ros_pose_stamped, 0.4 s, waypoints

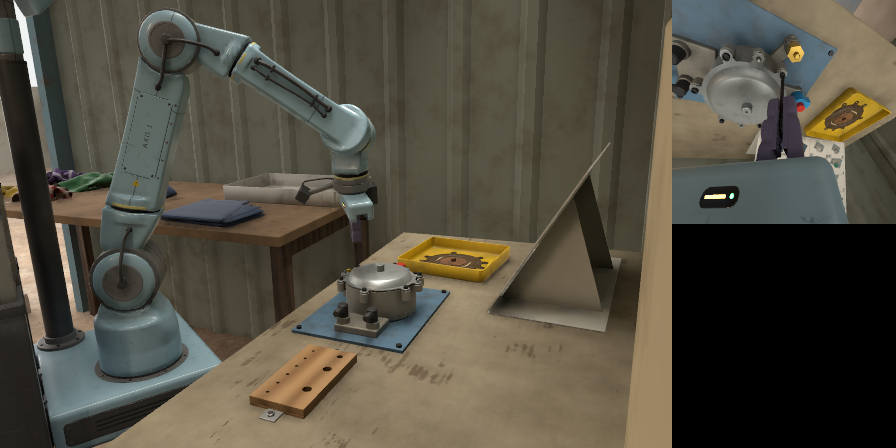R 439 -169 139, 10 9 -99, 39 91 12, 3. Base. Camera -103 -985 405, 51 83 -24, 85 -53 -4
pose: {position: {x: 0.4392, y: -0.1694, z: 0.1392}, orientation: {x: 0.200, y: 0.977, z: 0.055, w: 0.041}}
gripper: {position: 0.0029}
base: {forward: 0.0000, left: 0.0000, turn_left: 0.000}

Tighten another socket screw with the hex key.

pose: {position: {x: 0.4458, y: -0.1664, z: 0.1352}, orientation: {x: 0.378, y: 0.926, z: 0.021, w: 0.002}}
gripper: {position: 0.0000}
